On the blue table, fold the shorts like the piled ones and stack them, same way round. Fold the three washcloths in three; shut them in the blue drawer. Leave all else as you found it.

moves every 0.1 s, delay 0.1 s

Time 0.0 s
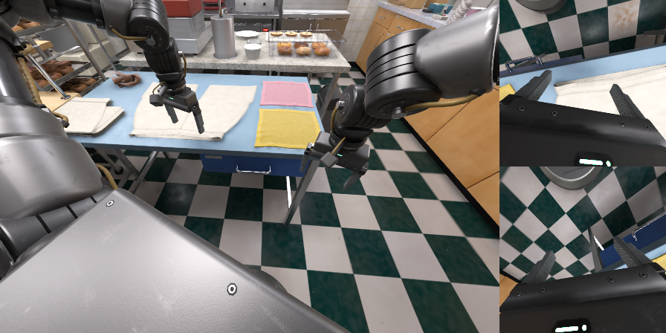C550 R553595319500600500412500547110e583489273 L447591370500600500412500548110e402500332 E529551

hold
R500497500 L500497500
R500491500e500491500 L500491500e500491500
R500482500e500482500 L500482500e500482500
R500474499e500475499 L500474499e500475500
R500471499e500473498 L500470499e500474498
R500472500e500474498 L500472500e500474498
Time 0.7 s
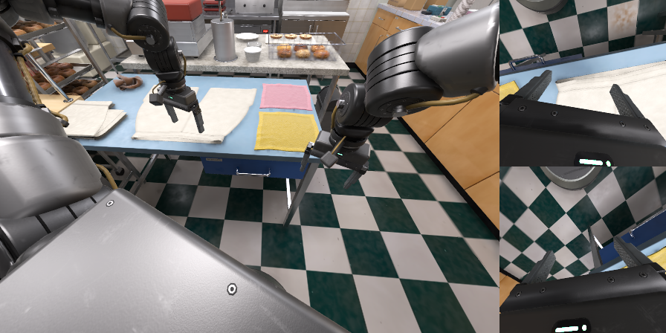C550 R553594319500600500412500547110e583488272 L447589370500600500412500548110e402499332 E529551

R500476500e500477500 L500476500e500476500
R500477500e500477500 L500478500e500477500
R500479500e500478501 L500479500e500478501
R500485500e500482503 L500485500e500482503
hold
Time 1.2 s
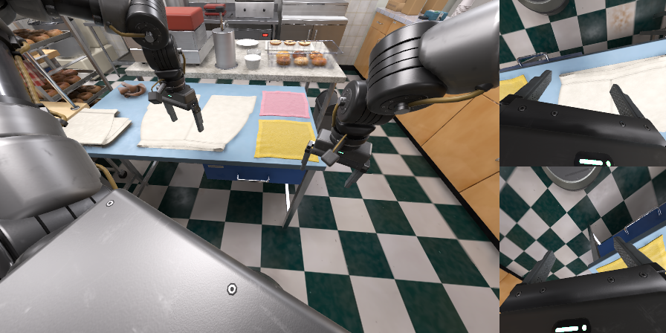C550 R553594319500600500412500547110e583488273 L447590370500600500412500548110e402500332 E529551

hold
hold
hold
hold
hold
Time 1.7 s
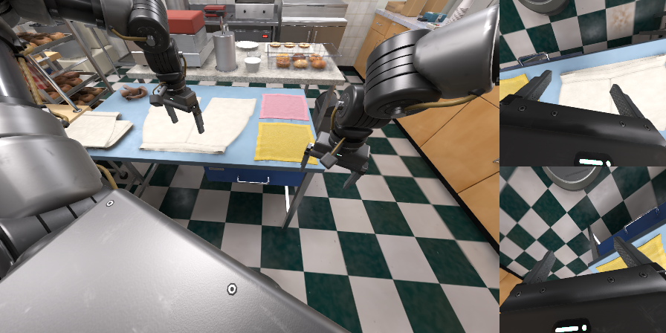C550 R553595319500600500412500547110e583489273 L447591370500600500412500548110e402500332 E529551

R501499500500501500500
R502500503501503500500
R503500507502508500500
R504501511503513500500
R506501515503518500500
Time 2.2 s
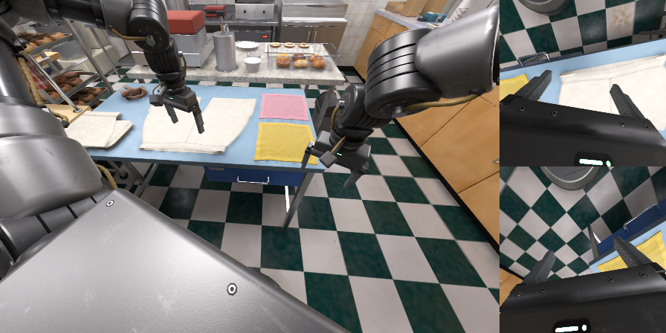C550 R554595320500600502415499553110e584490274 L447591370500600500412500548110e402500332 E529551

R509501518504523500500
R512502522505527500500
R514502525507532501500e504507505
R516502528508536501500
R519501530509540502500
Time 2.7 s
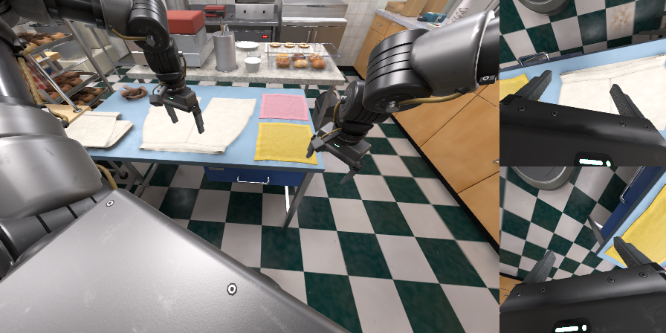C550 R559596330502600509446493584110e585494276 L447591370500600500412500548110e402500332 E529551

R522502531509543502500e506513507
R526503532510546503500e506513507
R528503532511548504500e506514508
R531502531512549505500e508515508
R533502530513551506500e508516507
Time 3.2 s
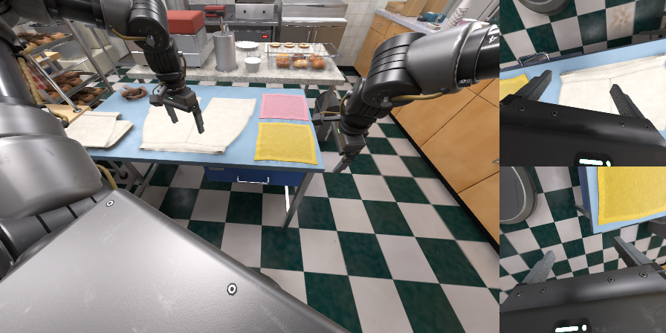C550 R571597346508597522518477596110e589501280 L447591370500600500412500548110e402500332 E529551

R535503528514551506500e507516507
R537503526514552507500e507517508
R539503524515551507500e507517507
R540503521516551508500e507517507
R539504518516549508500e506517506
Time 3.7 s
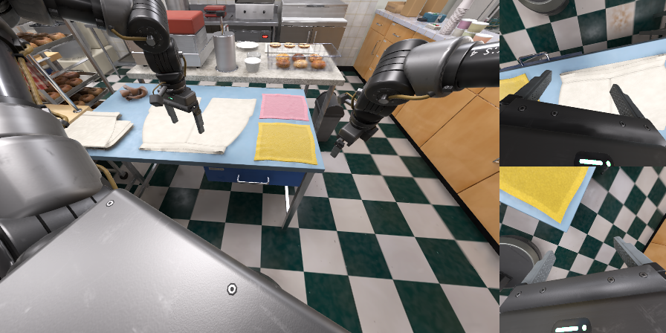C550 R588599359521593531585467541110e592509284 L447591370500600500412500548110e402500332 E529551

R539502515516547507500e506516506
R537503513516544507500e505516506
R535502510516541506500e505514504
R534503507516538505500e505515504
R531503505515534505500e504513504
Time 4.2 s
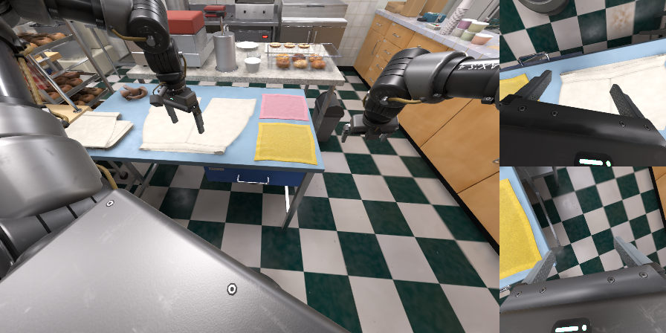C550 R606600366535587534591478464110e595517286 L447591370500600500412500548110e402500332 E529551

R528502504514530504500e504512503
R524502502512526504500e503509502
R520502501510521503500e502508502
R516501500508517502500
R511501500506512501500
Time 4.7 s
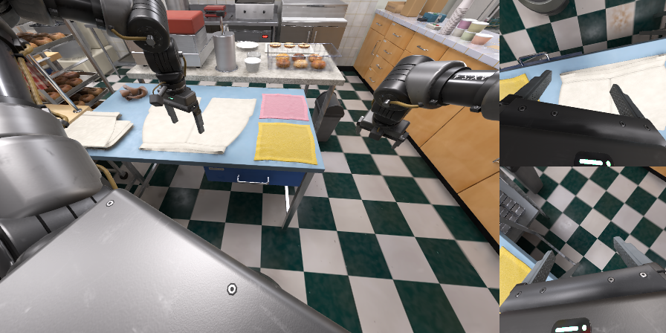C550 R618602367544583534566496425110e596521287 L447591370500600500412500548110e402500332 E529551

R507500500504508501500
hold
hold
hold
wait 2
L497499500500500499500
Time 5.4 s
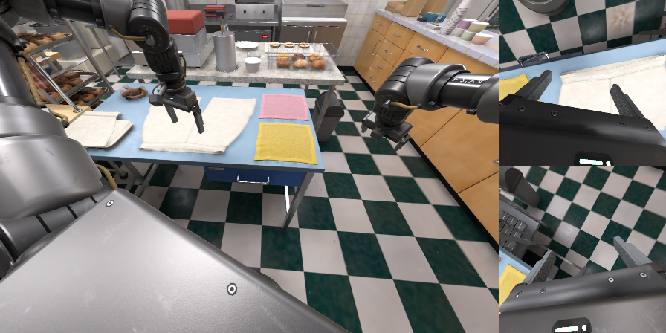C550 R621602367547582533558500419110e597522288 L447591370500600500412500548110e402500332 E529551

L494499500500500498500
L491499500501500497500
L489499500501501497500e485503492
L486499500501501496500e482504490
L485500500501501495500e479507488
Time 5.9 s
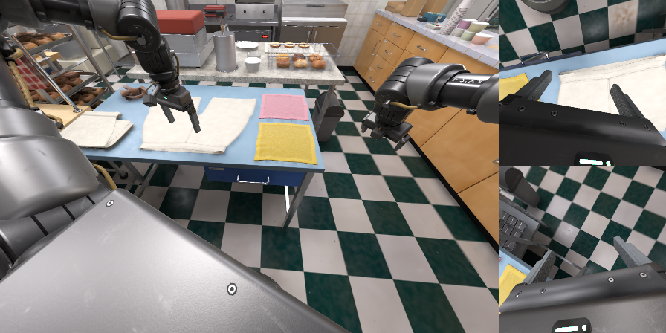C550 R621602367547582533558500419110e597522288 L443591371505600501413504548110e396502329 E529551

L484502499501502494500e475512487
L483503498501502493500e473515485
L483505498501503491500e470518484
L485508497501504490500e470523484
L489511496502505489500e470527484
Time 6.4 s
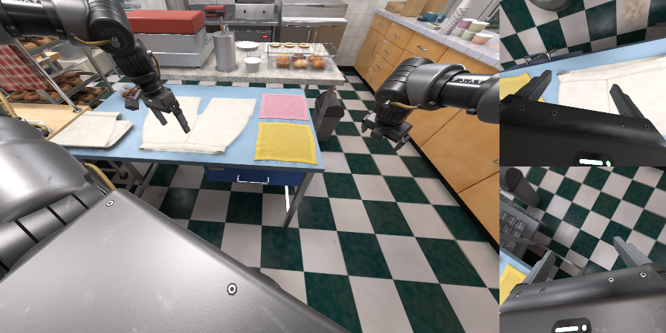C550 R621602367547582533558500419110e597522288 L435592370518598502416514552110e382510322 E529551

L493514494502506488500e471532485
L498516494502508487500e472538487
L503518493503510486500e476542489
L511521493503511485500e480545492
L520522493504513485500e484549496
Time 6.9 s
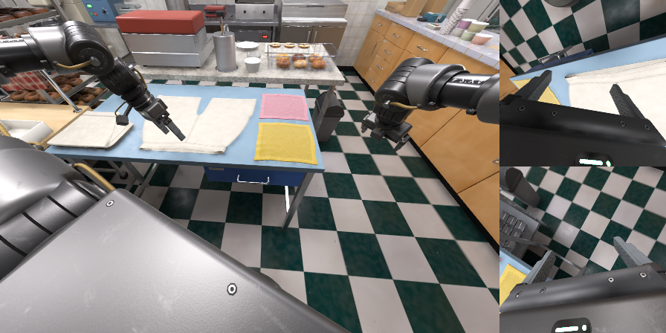C550 R621602367547582533558500419110e597522288 L434600367540592502429529564110e370528316 E529551

L529522493505515484500e490554501
L538520493506518483500e496556506
L548518493507520482500e503557511
L556514492508521482500e511554516
L565509491510523482500e519551521
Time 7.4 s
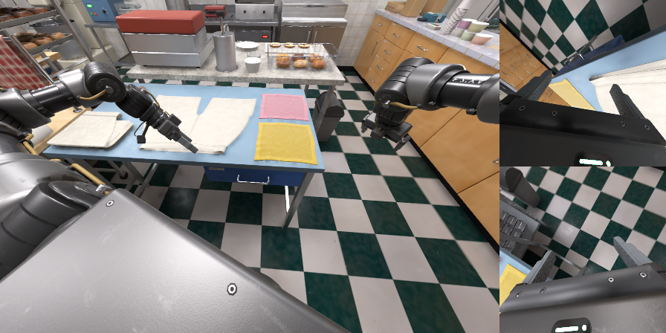C550 R621602367547582533558500419110e597522288 L454610364564577495462537585110e369555319 E529551

L572504487512526482500e527546527
L578499483514529482500e536541533
L582493479515530482500e544535537
L584488473517532482500e551529539
L583484467519534483500e557519540
